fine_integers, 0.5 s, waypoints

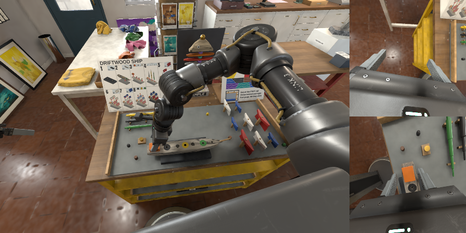R 430 -7 932, 5 34 -94, 99 -13 1, 55. L 569 498 1004, 47 -17 -87, -34 -94 0, 110. Base. Camera 125 -19 1447, 62 -16 -76, -26 -97 0
43005,-711,93175,-21753,-19062,-3875,5474,56886,49769,100438,29054,-5012,7797,11000,0,0,0

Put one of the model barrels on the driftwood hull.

42442,-19903,93905,-20762,-20625,-2962,3774,56869,49759,100460,29055,-5012,7802,11000,-2,0,1
